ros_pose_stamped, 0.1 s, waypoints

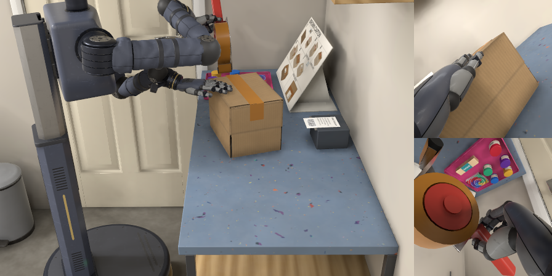R 572 89 353, 100 -8 6, 9 51 -86, 15, tips 20 33 123, 23 66 127, 5 62 126, -12 59 122, -27 57 109. L 427 -164 127, 42 -36 -83, -63 55 -55, 29, tips 55 -104 74, 27 -143 97, 4 -154 102, -18 -145 97, -40 -123 85. Base. Camera -129 -1658 889, 30 82 -49, 93 -36 -4
right_pose: {position: {x: 0.5720, y: 0.0886, z: 0.3528}, orientation: {x: -0.315, y: 0.611, z: -0.381, w: 0.618}}
right_gripper: {position: 0.0155}
right_thumb: {thumb_x: 0.0199, thumb_y: 0.0334, thumb_z: 0.1234}
right_index: {index_x: 0.0229, index_y: 0.0657, index_z: 0.1266}
right_middle: {middle_x: 0.0050, middle_y: 0.0621, middle_z: 0.1261}
right_ring: {ring_x: -0.0120, ring_y: 0.0586, ring_z: 0.1216}
right_little: {little_x: -0.0273, little_y: 0.0566, little_z: 0.1087}
left_pose: {position: {x: 0.4271, y: -0.1641, z: 0.1271}, orientation: {x: -0.397, y: 0.871, z: -0.261, w: 0.123}}
left_gripper: {position: 0.0293}
left_thumb: {thumb_x: 0.0554, thumb_y: -0.1041, thumb_z: 0.0743}
left_index: {index_x: 0.0267, index_y: -0.1433, index_z: 0.0965}
left_middle: {middle_x: 0.0044, middle_y: -0.1536, middle_z: 0.1016}
left_ring: {ring_x: -0.0178, ring_y: -0.1449, ring_z: 0.0972}
left_little: {little_x: -0.0402, little_y: -0.1228, little_z: 0.0848}
base: {forward: 0.0000, left: 0.0000, turn_left: 0.000}

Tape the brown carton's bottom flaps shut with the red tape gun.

right_pose: {position: {x: 0.5710, y: 0.0734, z: 0.3782}, orientation: {x: -0.328, y: 0.603, z: -0.391, w: 0.613}}
right_gripper: {position: 0.0002}
right_thumb: {thumb_x: 0.0080, thumb_y: 0.0535, thumb_z: 0.1142}
right_index: {index_x: 0.0211, index_y: 0.0452, index_z: 0.1196}
right_middle: {middle_x: 0.0044, middle_y: 0.0546, middle_z: 0.1231}
right_ring: {ring_x: -0.0119, ring_y: 0.0554, ring_z: 0.1207}
right_little: {little_x: -0.0272, little_y: 0.0565, little_z: 0.1087}
left_pose: {position: {x: 0.4280, y: -0.1632, z: 0.1170}, orientation: {x: -0.401, y: 0.874, z: -0.249, w: 0.113}}
left_gripper: {position: 0.0260}
left_thumb: {thumb_x: 0.0554, thumb_y: -0.1043, thumb_z: 0.0745}
left_index: {index_x: 0.0257, index_y: -0.1373, index_z: 0.1035}
left_middle: {middle_x: 0.0045, middle_y: -0.1519, middle_z: 0.1028}
left_ring: {ring_x: -0.0178, ring_y: -0.1444, ring_z: 0.0983}
left_little: {little_x: -0.0409, little_y: -0.1178, little_z: 0.0899}
base: {forward: -0.0002, left: 0.0000, turn_left: 0.001}
